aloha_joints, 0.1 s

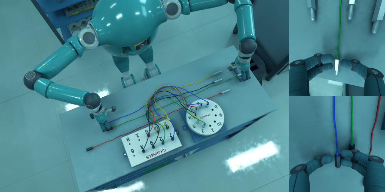R joints 88 93 -53 122 86 -83 54, 486 -315 3, 19 -4 -98, 98 0 19, 17, tips 0 -18 129, 12 17 131, -12 17 131. L joints 80 102 -50 102 93 -77 27, 517 455 8, 18 5 -98, -98 -1 -18, 17, tips 0 18 129, 12 -17 130, -12 -16 130. Torso joints 334. Base. Camera 863 -158 1121, -37 8 -93, 37 93 -7
[1.389, 1.775, -0.875, 1.787, 1.622, -1.336, 0.463, 0.14, 0.000, 0.018, 0.129, 0.012, -0.017, 0.130, -0.012, -0.016, 0.130, 1.540, 1.616, -0.921, 2.129, 1.497, -1.450, 0.943, 0.14, 0.000, -0.018, 0.129, 0.012, 0.017, 0.131, -0.012, 0.017, 0.131, 0.334, 0.000, 0.000, 0.000]

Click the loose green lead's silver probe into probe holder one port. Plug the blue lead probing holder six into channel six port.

[1.378, 1.770, -0.879, 1.787, 1.614, -1.323, 0.466, 0.14, 0.000, 0.018, 0.130, 0.012, -0.017, 0.130, -0.012, -0.017, 0.130, 1.531, 1.627, -0.920, 2.145, 1.495, -1.441, 0.950, 0.14, 0.000, -0.018, 0.130, 0.012, 0.018, 0.131, -0.012, 0.017, 0.131, 0.334, 0.000, 0.000, 0.000]
